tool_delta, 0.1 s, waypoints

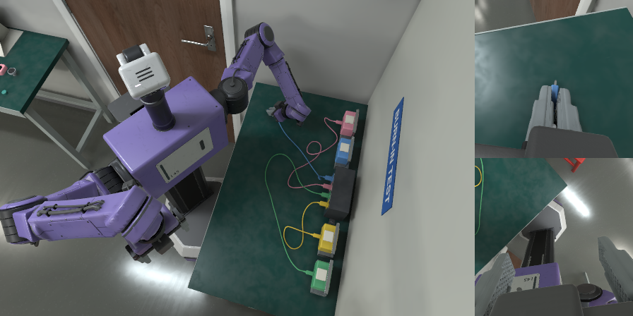R -195 752 160, 0 100 0, -76 0 -65, 94. L 94 1357 883, -51 72 47, 67 -1 74, 7. Base. Camera 1381, -4 90 43, 100 5 0

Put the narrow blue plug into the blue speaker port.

R500500500 L469524387407481532493 B500500500
